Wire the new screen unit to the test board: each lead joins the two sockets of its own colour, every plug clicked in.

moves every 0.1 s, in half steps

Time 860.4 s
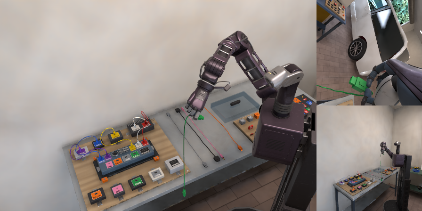C541 R520695452466594506465493407000t514530591i518543592m506538552r492536547l482535543e575663534

B501554539
B501547534
B501537527
B501527520
B501518513
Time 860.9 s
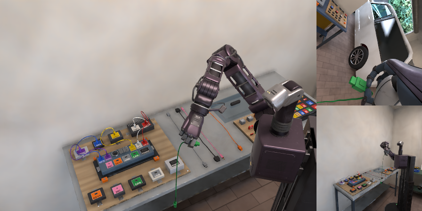C541 R513695422465594502475493403000t514530591i518543592m506538552r492536547l482535543e558662506

hold
hold
hold
hold
hold
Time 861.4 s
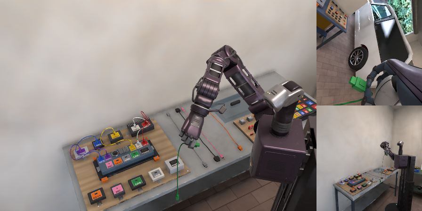C541 R513695422465594502475493403000t514530591i518543592m506538552r492536547l482535543e557662504

hold
hold
hold
R501500504
R495498528500504500500
